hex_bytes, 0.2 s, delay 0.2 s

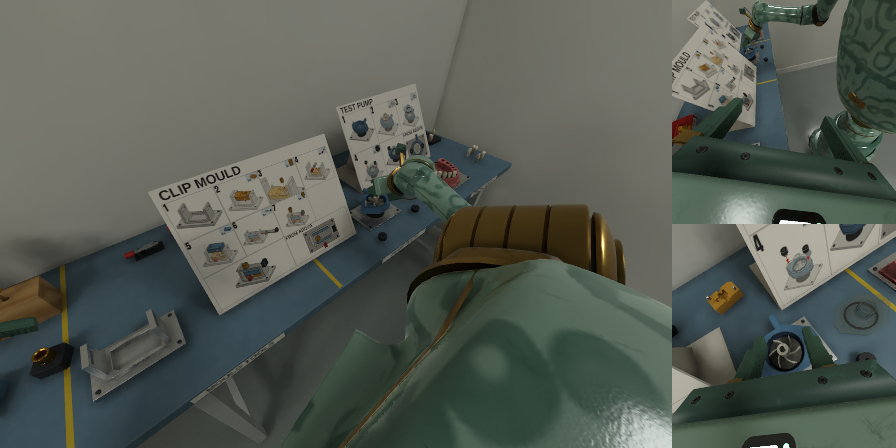R 135 456 639, -23 67 70, 95 1 30, 50. L -298 273 62, 72 46 52, 39 35 -85, 110. Base. Camera 552, 0 69 73, 100 0 0

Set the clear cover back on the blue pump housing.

890A1687D6FC7E28E48B3800800800800800800000800800800
